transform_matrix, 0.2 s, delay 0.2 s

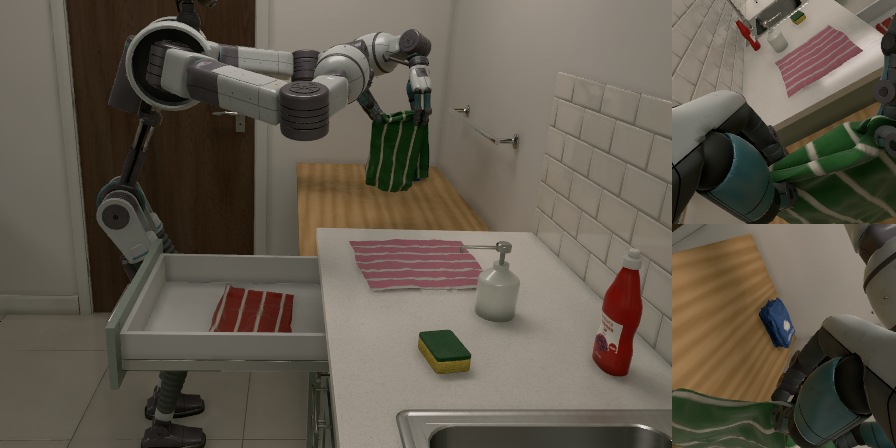R 672 -91 1165, 57 -5 -82, 8 100 0, 0, tips 22 49 151, 29 69 154, 6 69 153. L 803 -101 1162, 4 0 -100, 1 100 0, 1, tips 22 -49 151, 30 -70 154, 6 -70 153. Base. Camera 96 -2014 1503, 22 92 -33, 98 -22 5
right matrix: -0.819 0.084 0.568 0.672 0.071 0.996 -0.047 -0.091 -0.570 0.002 -0.822 1.165; gripper: 0.000; thumb: 0.022 0.049 0.151; index: 0.029 0.069 0.154; middle: 0.006 0.069 0.153
left matrix: -0.999 0.007 0.041 0.803 0.007 1.000 -0.001 -0.101 -0.041 -0.001 -0.999 1.162; gripper: 0.001; thumb: 0.022 -0.049 0.151; index: 0.030 -0.070 0.154; middle: 0.006 -0.070 0.153
base: 0.000 0.000 0.000

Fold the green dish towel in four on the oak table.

right matrix: -0.819 0.091 0.567 0.680 0.077 0.996 -0.048 -0.040 -0.569 0.004 -0.822 1.154; thumb: 0.023 0.056 0.149; index: 0.029 0.063 0.152; middle: 0.006 0.068 0.153
left matrix: -0.998 0.021 0.065 0.812 0.020 1.000 -0.006 -0.051 -0.065 -0.005 -0.998 1.151; gripper: 0.000; thumb: 0.022 -0.054 0.149; index: 0.030 -0.065 0.152; middle: 0.006 -0.068 0.153
